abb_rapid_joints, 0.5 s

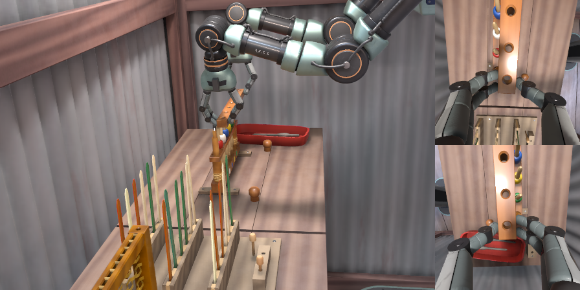R joints 35 -5 72 9 -107 5, 591 -150 219, -1 22 -98, 100 0 -1, 24, tips 0 -21 145, 12 20 147, -12 20 146. L joints 35 -5 73 8 -107 6, 590 146 220, 0 -21 -98, -100 0 0, 23, tips 0 20 145, 12 -21 147, -12 -21 147. Torso joints 857. Base. Camera 346 1371 613, 20 -92 -35, -98 -19 -7
T_ROB_R: MoveAbsJ [35.2,-4.6,72.3,9.3,-107.0,5.2], vmax, fine, tool0;
T_ROB_R: g_MoveTo 23.7;
T_ROB_R: Set_thumb [0.0,-21.2,145.1];
T_ROB_R: Set_index [11.5,19.6,146.7];
T_ROB_R: Set_middle [-11.5,19.7,146.3];
T_ROB_L: MoveAbsJ [35.0,-5.4,72.8,8.2,-107.2,5.6], vmax, fine, tool0;
T_ROB_L: g_MoveTo 23.4;
T_ROB_L: Set_thumb [0.0,19.8,145.2];
T_ROB_L: Set_index [11.5,-20.7,146.9];
T_ROB_L: Set_middle [-11.5,-20.7,146.6];
Set_torso [857.4];
Set_base [0.0,0.0,0.0];

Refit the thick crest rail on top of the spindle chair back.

T_ROB_R: MoveAbsJ [40.6,-4.2,63.4,9.7,-103.2,4.8], vmax, fine, tool0;
T_ROB_R: g_MoveTo 9.0;
T_ROB_R: Set_thumb [0.0,-10.4,141.4];
T_ROB_R: Set_index [11.5,11.7,143.5];
T_ROB_R: Set_middle [-11.5,12.9,144.4];
T_ROB_L: MoveAbsJ [40.3,-5.0,64.2,8.8,-103.5,5.3], vmax, fine, tool0;
T_ROB_L: g_MoveTo 8.7;
T_ROB_L: Set_thumb [0.0,8.8,141.0];
T_ROB_L: Set_index [11.5,-11.0,144.1];
T_ROB_L: Set_middle [-11.5,-12.2,144.0];
Set_base [0.0,-0.1,0.0];
